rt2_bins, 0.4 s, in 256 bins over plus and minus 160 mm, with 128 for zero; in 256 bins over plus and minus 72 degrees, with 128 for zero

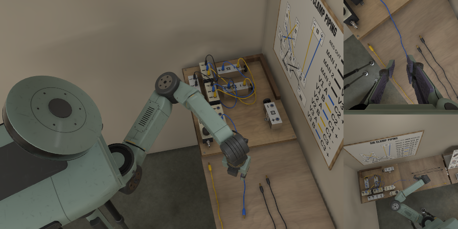R 608 -159 151, 17 12 -98, 59 -81 0, 30. Base. Camera 244 -646 1326, 19 58 -80, 88 -45 -12

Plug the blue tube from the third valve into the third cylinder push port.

0 115 76 77 116 145 155 192 128 128 128
